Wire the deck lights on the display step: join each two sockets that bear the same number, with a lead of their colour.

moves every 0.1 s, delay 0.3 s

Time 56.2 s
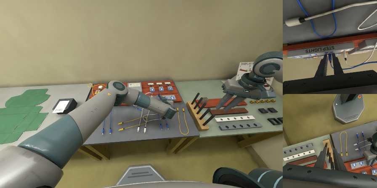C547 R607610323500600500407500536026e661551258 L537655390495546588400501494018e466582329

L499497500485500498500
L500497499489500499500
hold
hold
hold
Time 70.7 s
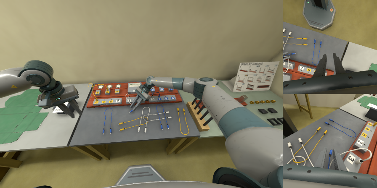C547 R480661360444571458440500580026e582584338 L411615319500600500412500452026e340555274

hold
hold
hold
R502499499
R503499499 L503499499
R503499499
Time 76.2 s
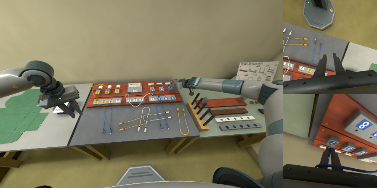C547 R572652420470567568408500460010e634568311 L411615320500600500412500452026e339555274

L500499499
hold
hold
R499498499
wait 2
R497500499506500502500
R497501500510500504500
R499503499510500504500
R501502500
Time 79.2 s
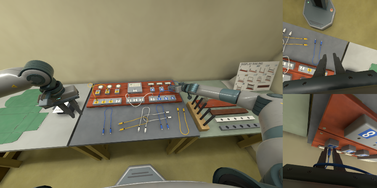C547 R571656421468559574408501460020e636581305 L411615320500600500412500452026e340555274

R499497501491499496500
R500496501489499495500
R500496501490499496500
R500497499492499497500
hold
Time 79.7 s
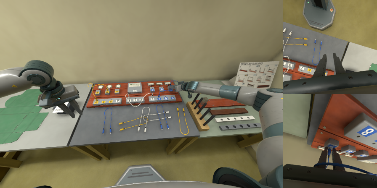C547 R571655421469564570409500459018e635576308 L411615320500600500412500452026e339555275

R500498499
hold
R500499499500500500481
hold
hold
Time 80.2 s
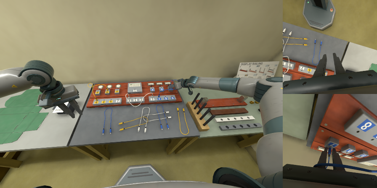C547 R571655421471571564409500459018e631567314 L411615320500600500412500452026e340555274

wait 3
R500499498502500501500
R500499498504500502500
R500500498506500504500
R500500497507500505500
R500500497507500505500
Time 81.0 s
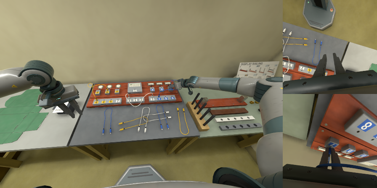C547 R571655422471571564409500459010e631567314 L411615320500600500412500452026e340555274

R500501497505500504500
R500504497
R500508497
R500513497500500500500
R500518497
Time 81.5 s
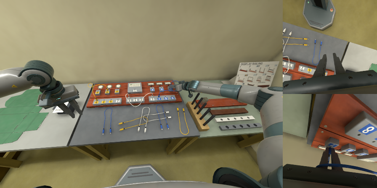C547 R571654421467562571409498459010e635575309 L411615320500600500412500452026e339555275

R500519497
R500517497
R500512497
R500505497
R500502497
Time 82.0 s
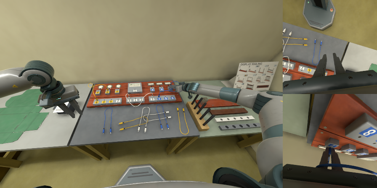C547 R572655422466559573409498459011e636580308 L411615320500600500412500452026e340555276

R500501497
R500500497
hold
hold
R500500498499500500510
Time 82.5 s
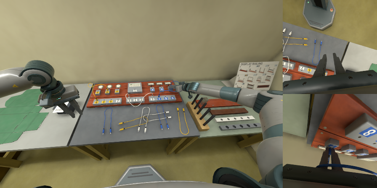C547 R571655421466560572409498459010e635578307 L411615320500600500412500452026e340555275

R500500498499500500508
hold
hold
R499499499
R499498499498500499500
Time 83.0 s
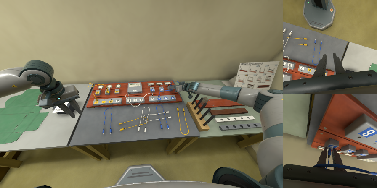C547 R571656421466561572409498459018e635577308 L411615320500600500412500452026e340555274

R499498500496500497500
R498497501494501496500
R498497501492502495500e486473521
R499496500492502495500
R500496500494501496500
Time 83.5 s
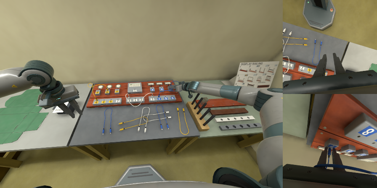C547 R571655421467563570409498459018e635575309 L411615320500600500412500452026e339555275

hold
R500498499498500499500
hold
R500498499500500500481
hold
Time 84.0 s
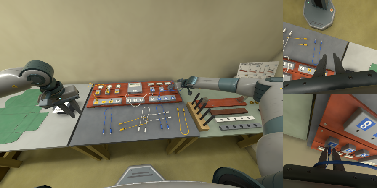C547 R571655422472571565408500460018e631566315 L411615320500600500412500452026e340555274

R500500498500500500500
hold
hold
hold
R500500498501500501500
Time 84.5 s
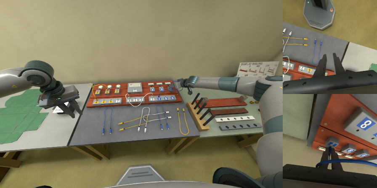C547 R571654422472571564408500461010e631566315 L411615320500600500412500452026e340555274

R500500498503500502500
R500500498504500503500
R500501498504500503500
R500504498502500503500
R500507498
R500513498
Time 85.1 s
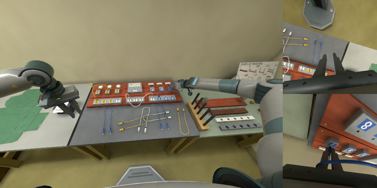C547 R571654422471568567408499461010e632568313 L411615320500600500412500452026e340555275

R500518498
R500519498
R500516498
R500509498
R500504498
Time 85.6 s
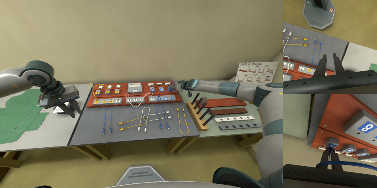C547 R571655423469565569408498461010e633572313 L411615320500600500412500452026e340555276

R500501498
R499499498
hold
hold
hold
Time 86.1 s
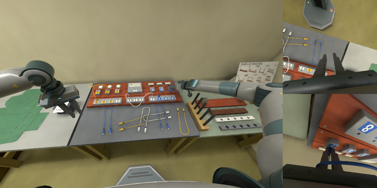C547 R571655422469566568408498461010e633572312 L411615320500600500412500452026e340555275

hold
hold
R499499498500500500510
hold
hold
hold
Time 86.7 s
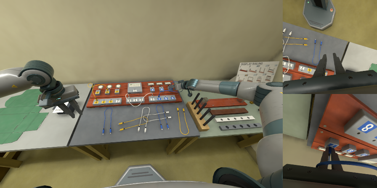C547 R571655422470567568408498461010e633571312 L411615320500600500412500452026e339555274

R502495496
R505490491
R509480480
R514469468
R518459459
R521452453
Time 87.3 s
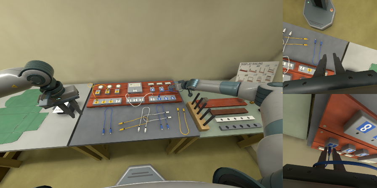C547 R572654420470567568408498461020e634570311 L411615320500600500412500452026e340555274

R522451451
R522452451
R520456454
R517462460
R513469469
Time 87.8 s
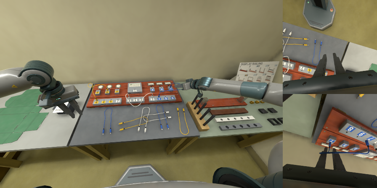C547 R579638405470567568408498461020e647562296 L411615320500600500412500452026e339555274

R509478478
R505486486
R502493492
hold
hold
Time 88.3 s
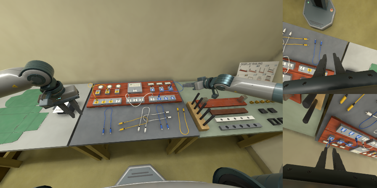C547 R585623390470567568408498461020e656556279 L411615320500600500412500452026e339555275

hold
L504508498496502499500
L509518498491504498500
L517535498483507496500
L523549498477510494500
L527560498472512492500
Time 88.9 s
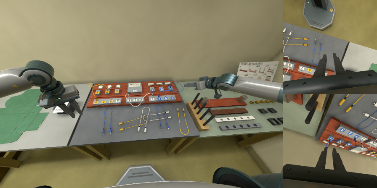C547 R586622388470567568408498461020e657555277 L411615320500600500412500452026e340555275

L529565497470513491500
L529566497470513489500e540544546
L527564497471512489500e543546542
L522557498475510489500
L517549498480508490500
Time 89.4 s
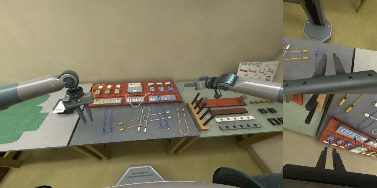C547 R586622388470567568408498461020e657555277 L420635319506594466406493467026e349567290

L511536499486505492500
L507525499490503495500
L503514499495502497500
hold
hold
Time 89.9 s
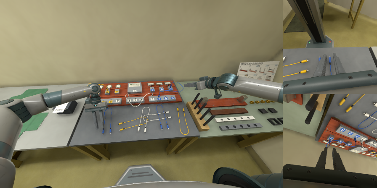C547 R586622388470567568408498461020e657555276 L429658318511574434402499482026e365585303

hold
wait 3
L498499499
hold
hold
hold
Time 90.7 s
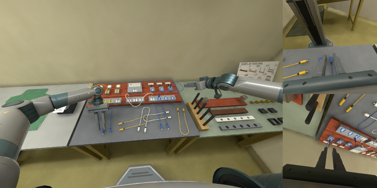C547 R586622388470567568408498461020e657555276 L430662318512571430401500484026e368588305

hold
L499506500
L499512500500501501500
L499518500
L500519500
L500516500
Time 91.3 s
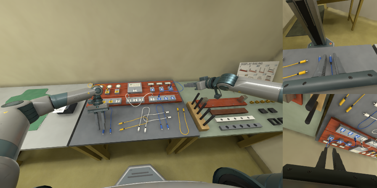C547 R586622388470567568408498461020e657555276 L430662319512571430401500484026e368588305

L500512499
hold
hold
L499500499
L499500499500500500474
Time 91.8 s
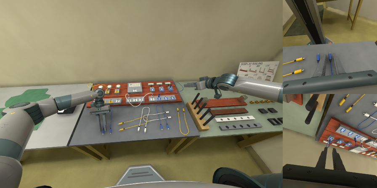C547 R586622388470567568408498461020e657555276 L430669319510571430401499485026e371592305

hold
hold
hold
hold
hold
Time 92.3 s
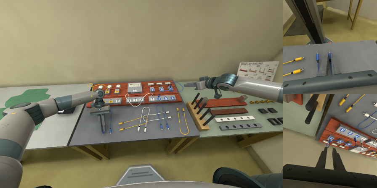C547 R586622388470567568408498461020e657555276 L430670319510571430401499485010e371592305

L500488499501499500500
L501474499502497501500
L503453500504492502500
L505437499506486503500e473465489
L506426499508482504500e469459485
L509421499508480504500e470456484
L512420499508480503500e475459485
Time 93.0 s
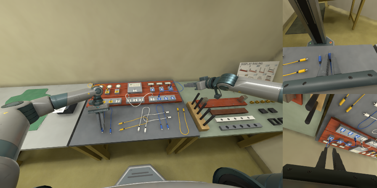C547 R586622388470567568408498461020e657555276 L431661319513573433402498480010e368588304

L515420500507479502500e480460487
L519420499507479502500e484462489
L522420499507479502500e488462492
L524420497506479501500e490462493
L524420496506478500500e493461494
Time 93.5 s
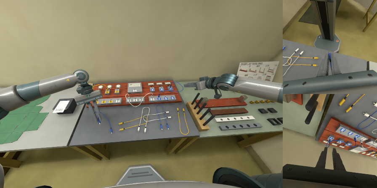C547 R586622388470567568408498461020e657555276 L435628320526582449412497452010e355571298

L524421495505478499500e494460493
L523421494505478499500e495459493
L522421493505478498500
L522423492505478498500
L520429492504480498500
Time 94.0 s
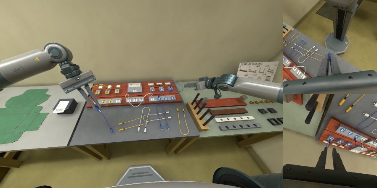C547 R586622388470567568408498461020e657556276 L445595319538587467431502427010e351554294

L517439493503483498500
L512454495502488497500e502474496
L508468496502491498500
L504481497
hold
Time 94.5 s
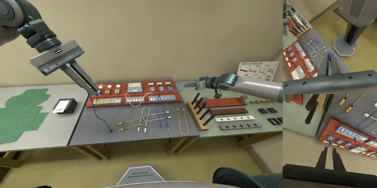C547 R586622388470567568408498461020e657555277 L454565316546587485455509411010e350537292

hold
hold
hold
hold
hold
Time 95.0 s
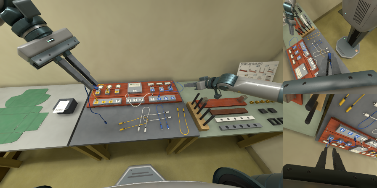C547 R586622388470567568408498461020e657555277 L455559316548587489461510409010e351532291

hold
hold
hold
hold
hold
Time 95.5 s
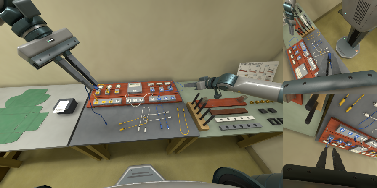C547 R586622388470567568408498461020e657555276 L455559316548587489461510409010e351532291

hold
hold
hold
hold
hold
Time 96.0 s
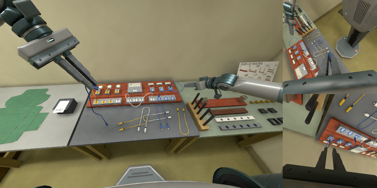C547 R586622388470567568408498461020e657555276 L455559316548587489461510409010e351532291

hold
hold
hold
hold
hold
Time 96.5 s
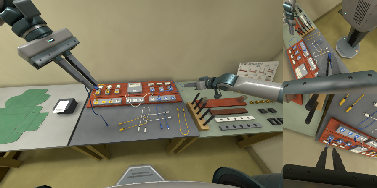C547 R586622388470567568408498461020e657555276 L455559316548587489461510409010e351532291

hold
hold
hold
hold
hold
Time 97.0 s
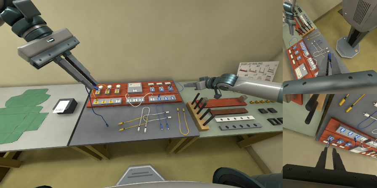C547 R586622388470567568408498461020e657555276 L455559316548587489461510409010e351532291

hold
hold
hold
hold
hold
hold
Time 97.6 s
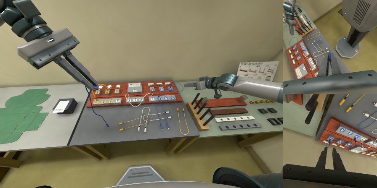C547 R586622388470567568408498461020e657555276 L455559316548587489461510409010e351532291

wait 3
L510500500503502500500
L523500502506504500500
L543501505511507500500
L560503508516510501500
L572506510519513502500e551479549
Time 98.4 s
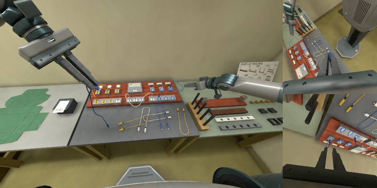C547 R586622388470567568408498461020e657555277 L457559316548587490460512409010e351532291

L578509512521514502500e561478551
L578515514521515503500e567481550
L576523516522515503500e570488547
R499498499 L568534520522515504500e567497542
L559545523522515505500e562508537
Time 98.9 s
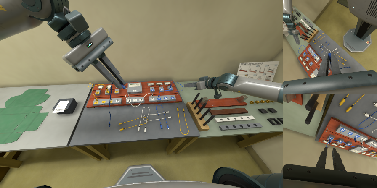C547 R586622388470567568408498461020e657555276 L483562320545589503445530422010e368525308

Re499497504 L545556528521515506500e551519531
L534562532521515507500
L528564537521514508500
L527562541521514509500
L530559546521514510500
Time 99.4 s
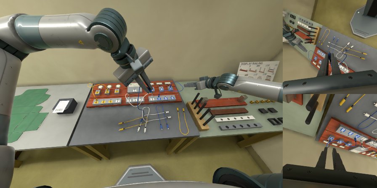C547 R586622388470567568408498461020e656555276 L509579329541589520428545448010e395523325

L532556549520514511500
L534552553520514512500e546526515
L534549554520514512500e548523512
L534547556520514513500e552520509
L535547555519513514500
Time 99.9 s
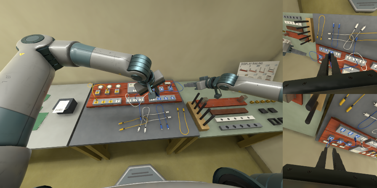C547 R586622388470567568408498461020e657554277 L523604347536586537414545478010e413536334

L534549555519513515500
L534550554518513515500
L532553550518512516500
L529554546517511516500
L524551538515510515500
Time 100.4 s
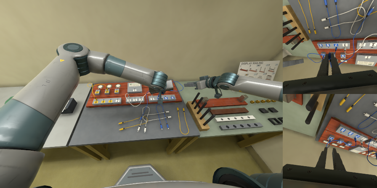C547 R586621388470567568408498461020e656554276 L539623370529580553405530507010e435544337

L519545531513508513500
L512536521510506510500
L507527514507504507500
L502515507
L500507503502501502500
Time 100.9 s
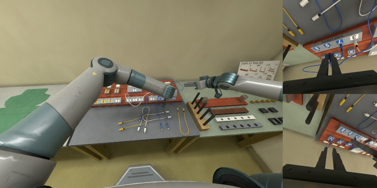C547 R586621388470567568408498461020e656554276 L551645387522572566403506525010e458557335

hold
hold
hold
hold
hold
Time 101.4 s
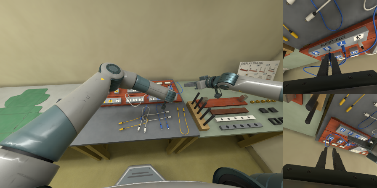C547 R585621388470567568408498461020e656554276 L552650389520570569404500528010e464562334

L498498499
hold
L498498499
hold
hold
